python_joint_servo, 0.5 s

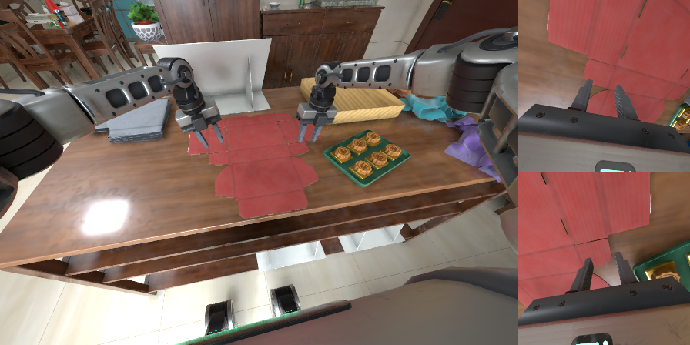R joints 97 36 -120 63 -68 68 -158, 559 -283 46, 0 9 -100, -3 -100 -9, 40. L joints 85 13 -89 56 -85 79 -133, 567 42 80, 0 -21 -98, 8 -97 21, 40. Torso joints 393. Base. Head -12 50. Camera 115 -15 441, 63 -13 -77, -20 -98 0
right.servo_j([1.690, 0.636, -2.091, 1.099, -1.180, 1.192, -2.763])
right.gripper.move(0.040)
left.servo_j([1.483, 0.220, -1.559, 0.974, -1.485, 1.371, -2.325])
left.gripper.move(0.040)
torso.move(0.393)
base.move(0.000, 0.000, 0.000)
head.move(-0.202, 0.878)

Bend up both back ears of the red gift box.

right.servo_j([1.693, 0.636, -2.090, 1.101, -1.181, 1.194, -2.762])
left.servo_j([1.462, 0.198, -1.538, 0.936, -1.592, 1.460, -2.428])
torso.move(0.391)
head.move(-0.200, 0.878)
